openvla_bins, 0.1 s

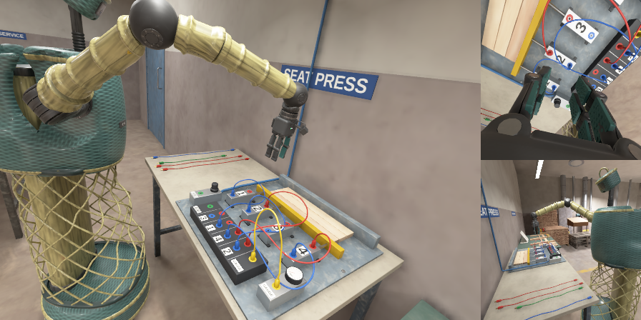R 139 -27 928, -22 86 45, -67 20 -72, 42. Base. Camera 649, 12 -92 -38

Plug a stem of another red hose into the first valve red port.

114 127 142 135 116 131 96 128 128 128
